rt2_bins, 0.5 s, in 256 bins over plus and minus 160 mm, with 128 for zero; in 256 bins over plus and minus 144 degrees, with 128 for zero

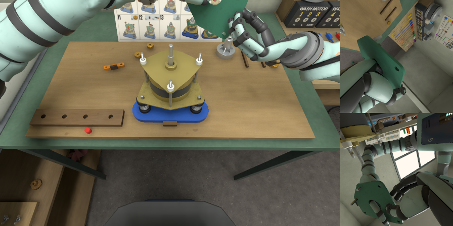R 474 -119 1082, 55 69 47, -79 61 4, 16, tips 13 26 103, 19 55 105, 6 55 104. L 505 -93 1157, -1 -79 61, 1 61 79, 0, tips 15 -33 102, 15 -43 100, 8 -37 51. Base. Head 0 46. Camera 203 -1 1239, 49 0 -87, 0 -100 0

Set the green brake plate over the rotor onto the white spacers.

0 132 133 132 128 128 128 189 128 131 128 128 127 128 128 126 128 128 128 128 128 128 128 255 128 128 128 128 128 128 128 128 128 128 128 128 128 128
